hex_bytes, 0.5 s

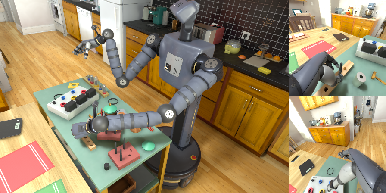R -388 507 1170, -47 68 -56, -77 0 64, 96, tips 15 -12 123, 21 106 124, 4 106 125, -13 107 122, -28 104 102. L -294 743 741, -14 78 60, 98 0 22, 14, tips 15 -26 124, 15 -67 125, 6 -43 75, -10 -40 66, -21 -39 60. Base. Camera 1547, 3 57 82, 100 -6 0

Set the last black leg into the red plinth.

8008008008008008000008008008008008008008008008008008008008008008007FE7FA83C800800800EA48037C8800804839800800800800800800800800800800800800800
